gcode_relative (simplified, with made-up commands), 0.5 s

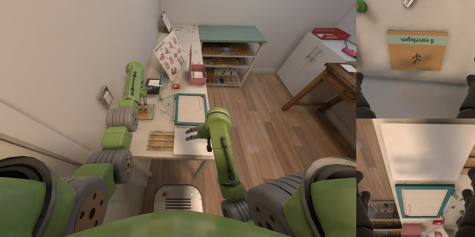R 388 -132 149, 26 0 -97, 0 100 0, 126, tips 19 -85 140, 18 85 140, -18 85 140, -18 -85 140. L 667 228 108, 0 0 -100, -100 -4 0, 126, tips 18 92 135, 18 -92 135, -18 -92 135, -18 92 135. Base. Head 0 56. Camera 106 0 729, 56 0 -83, 0 -100 0

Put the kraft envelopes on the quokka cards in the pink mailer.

T2 G91 G1 X-4.1 Y-4.9 Z-61.4
